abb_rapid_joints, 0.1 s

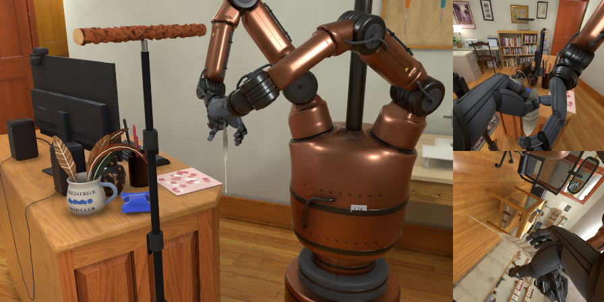R joints 70 10 19 139 -108 -55 -53, 354 -295 274, 88 2 -47, -4 100 -4, 64, tips 12 1 105, 18 77 105, 3 77 105, -11 76 103. L joints -42 63 -8 70 -121 -66 129, 342 -303 327, -74 -21 -64, -23 97 -5, 0, tips 13 -31 105, 18 -42 105, 4 -42 105, -11 -41 102. Torso joints 173. Camera 1413 154 598, -88 -37 -30, -38 92 -1
T_ROB_R: MoveAbsJ [70.0,9.6,18.9,139.2,-108.2,-55.0,-53.1], vmax, fine, tool0;
T_ROB_R: g_MoveTo 63.5;
T_ROB_R: Set_thumb [12.5,1.0,104.5];
T_ROB_R: Set_index [17.8,77.1,105.3];
T_ROB_R: Set_middle [2.9,77.2,105.1];
T_ROB_R: Set_ring [-10.9,76.3,102.6];
T_ROB_L: MoveAbsJ [-41.6,63.3,-7.7,69.8,-120.6,-66.1,128.7], vmax, fine, tool0;
T_ROB_L: g_MoveTo 0.0;
T_ROB_L: Set_thumb [13.3,-31.2,104.5];
T_ROB_L: Set_index [17.8,-42.0,105.5];
T_ROB_L: Set_middle [3.5,-41.8,105.1];
T_ROB_L: Set_ring [-10.6,-40.5,102.2];
Set_torso [173.5];

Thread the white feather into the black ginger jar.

T_ROB_R: g_MoveTo 66.4;
T_ROB_R: Set_thumb [12.5,-0.4,104.4];
T_ROB_R: Set_index [17.8,78.7,105.0];
T_ROB_R: Set_middle [3.0,78.7,105.0];
T_ROB_R: Set_ring [-10.6,79.7,102.4];
T_ROB_L: Set_thumb [14.0,-47.2,98.7];
T_ROB_L: Set_index [16.8,-36.1,102.7];
T_ROB_L: Set_middle [3.3,-38.0,103.2];
T_ROB_L: Set_ring [-10.5,-39.9,102.2];
